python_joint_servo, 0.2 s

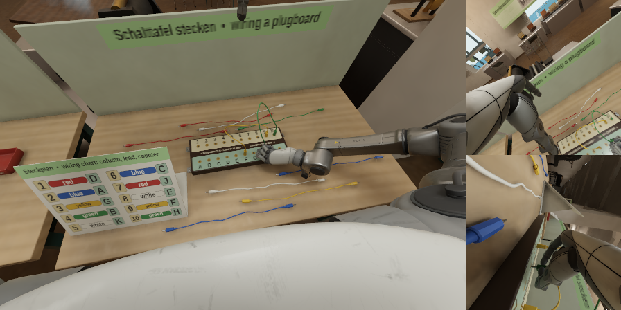R joints 37 69 -86 100 -124 -29 117, 504 -215 862, 87 24 -44, -19 97 17, 0, tips 18 40 122, 20 62 124, 7 48 68, -11 47 60. L joints 117 32 -69 84 -98 94 -103, 552 -106 1361, 0 0 -100, -100 0 0, 73, tips 9 10 133, 16 -112 134, 6 -47 80, -11 -44 71. Torso joints 814. Base. Head -10 59. Camera 121 -15 1497, 50 -9 -86, -18 -98 0
right.servo_j([0.639, 1.206, -1.498, 1.748, -2.172, -0.510, 2.042])
right.gripper.move(0.000)
right.move_thumb(0.018, 0.040, 0.122)
right.move_index(0.020, 0.062, 0.124)
right.move_middle(0.007, 0.048, 0.068)
right.move_ring(-0.011, 0.047, 0.060)
left.servo_j([2.042, 0.555, -1.199, 1.473, -1.705, 1.648, -1.792])
left.gripper.move(0.073)
left.move_thumb(0.009, 0.010, 0.133)
left.move_index(0.016, -0.112, 0.134)
left.move_middle(0.006, -0.047, 0.080)
left.move_ring(-0.011, -0.044, 0.071)
torso.move(0.814)
base.move(0.000, 0.000, 0.000)
head.move(-0.181, 1.030)

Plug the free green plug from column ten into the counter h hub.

right.servo_j([0.640, 1.208, -1.496, 1.753, -2.168, -0.504, 2.040])
right.move_thumb(0.017, 0.053, 0.117)
right.move_index(0.022, 0.049, 0.116)
left.gripper.move(0.074)
left.move_index(0.016, -0.113, 0.135)
left.move_middle(0.007, -0.047, 0.081)
left.move_ring(-0.010, -0.043, 0.072)
